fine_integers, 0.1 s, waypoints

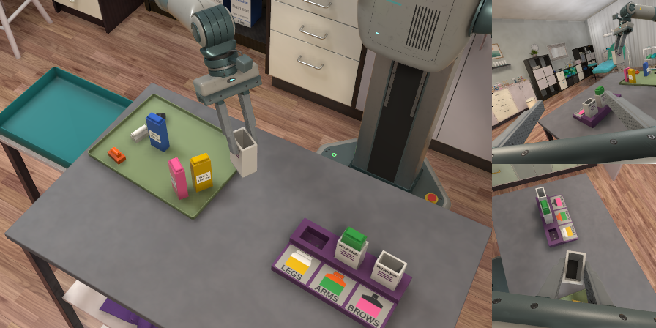R 657 -152 283, 23 39 -89, 87 -49 0, 37. L 488 421 249, 75 -65 -7, -66 -74 -12, 128. Base. Camera 1344 289 1243, -53 -33 -78, -53 85 -1
65662,-15176,28349,-24554,-14412,-5930,3714,48822,42132,24853,18689,-8340,18236,12800,0,0,0

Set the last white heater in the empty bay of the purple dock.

64916,-2797,28000,-21486,-17955,-5226,3067,48791,42109,24863,18677,-8349,18247,12800,-16,9,2
